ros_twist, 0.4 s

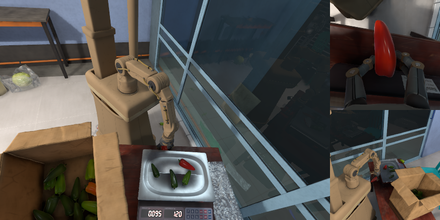R 404 -17 40, 0 0 -100, 55 84 0, 33, tips 0 -24 122, 10 24 123, -10 23 123. Camera 606 -394 825, -38 56 -73, 73 67 14

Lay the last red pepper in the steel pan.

twist: {linear: {x: 0.007, y: -0.009, z: 0.167}, angular: {x: -0.01, y: -0.02, z: 0.72}}
gripper: {position: 0.018}
thumb: {thumb_x: 0.000, thumb_y: 0.000, thumb_z: 0.000}
index: {index_x: 0.000, index_y: 0.000, index_z: 0.000}
middle: {middle_x: 0.000, middle_y: 0.000, middle_z: 0.000}
